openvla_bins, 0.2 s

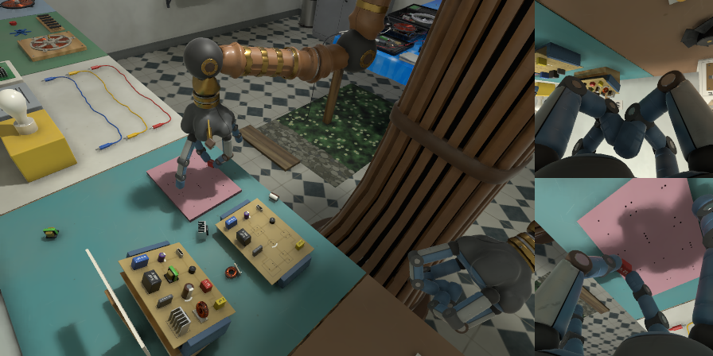R -153 -50 843, -7 70 71, -82 -45 36, 15, tips 0 -18 179, 115 0 177, 0 17 179, -119 0 176. L 250 221 534, -79 54 29, 56 83 -1, 0, tips 0 5 97, 6 -4 109, 0 -13 126, -9 4 120. Base. Camera 652, 6 -71 -70

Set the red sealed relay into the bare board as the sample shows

144 141 116 131 87 87 1 128 128 128 128 128 128 129 129 128 128 128 128 128 128 128 128 128 128 0 128 128 128 126 129 128 128 126 129 125 128 128 128 128 128
